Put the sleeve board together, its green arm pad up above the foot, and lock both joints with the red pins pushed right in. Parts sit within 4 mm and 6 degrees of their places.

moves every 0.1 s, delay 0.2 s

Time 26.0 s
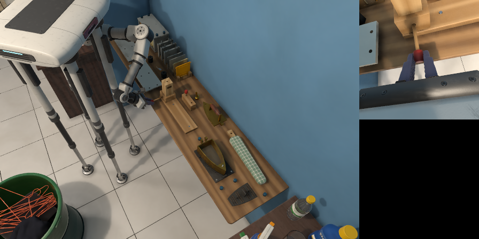C554 R456812507564567538551500414018e448724554

R516500509
R517500509
R517500510
R517500510
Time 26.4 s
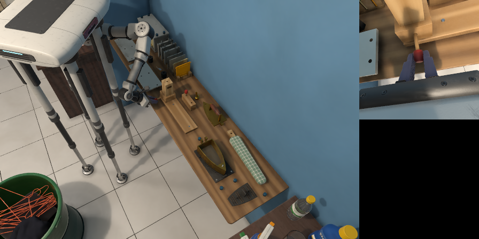C554 R462812510564567538551500414018e449722558

R516500509
R513500507
R509500505
R505500503
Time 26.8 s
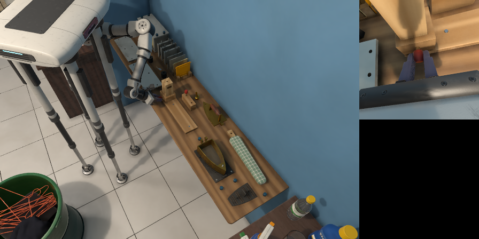C554 R468812514564567538551500414018e450721563

R503500502
hold
hold
R503500502500500500524
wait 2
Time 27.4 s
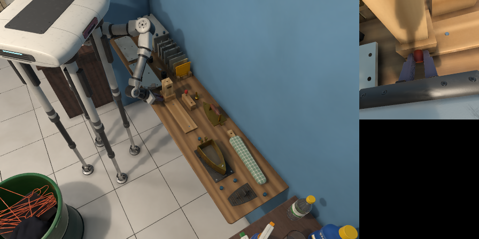C554 R469812515564567538550500414018e450721565

hold
R503500500
hold
R501496498
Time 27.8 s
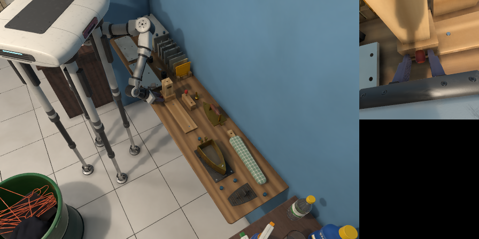C554 R469812516564567538550501414042e450721565

R496489496
R490478493
R483469490e494480495
R486460491e492473498
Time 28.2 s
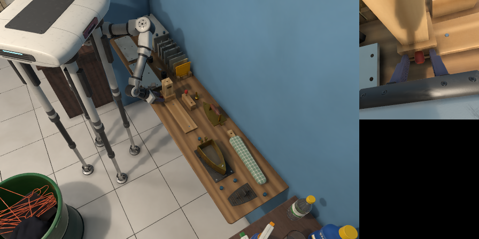C554 R469810515564567538550500414042e450720565

R493453495
R499452500
R501457501
R502466501e498491515
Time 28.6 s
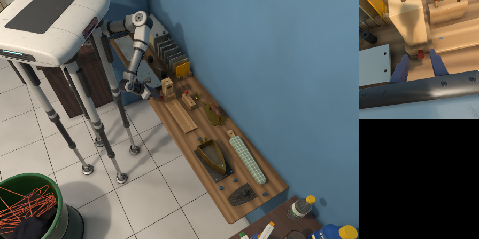C554 R464794511564567537550500414042e447710565

R502475501e501500513
R502486501
R501494501
hold
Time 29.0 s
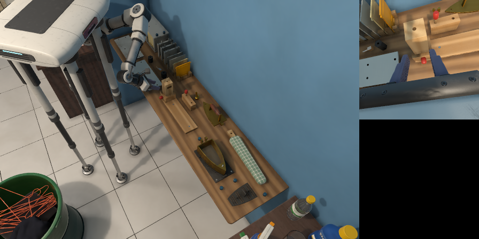C554 R464780512564567537550500414042e445704571

hold
hold
B499499500
B496497500
B493493500
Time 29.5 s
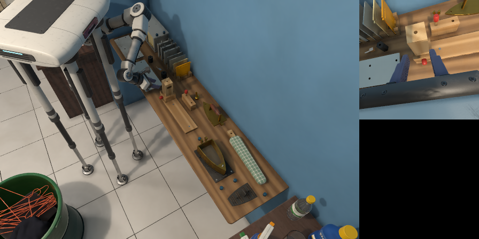C554 R465778512564567538550500414042e445704571

B488488499
B484484499
B480480499
B477477500
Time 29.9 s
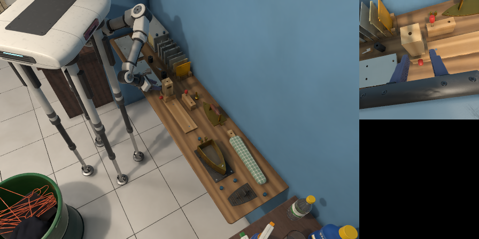C554 R467778508564567537550500414042e447704568

B473473499
B469470499
B466467499
B463464499
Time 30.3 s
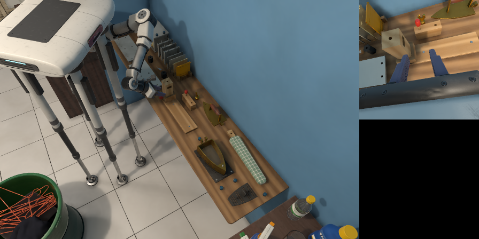C554 R474778496564567537550500413042e454704557

B461461499
B459459499
B457458499
B455456498
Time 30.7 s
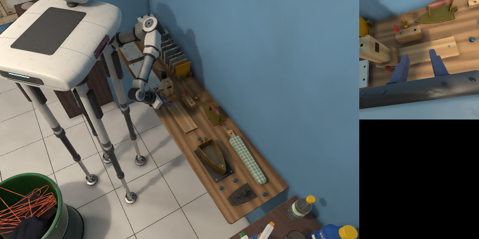C554 R486778474564567537550500413042e467704533

B453454498
B452453498
B452453499
B452453499
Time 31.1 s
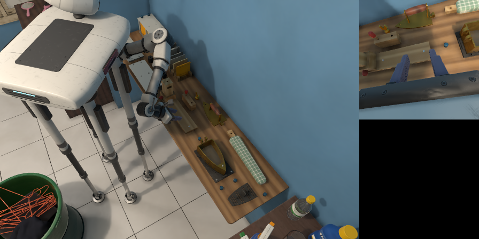C554 R498778453564567537549500413042e477704516

B452453499
B453453498
B454454498
B455456498
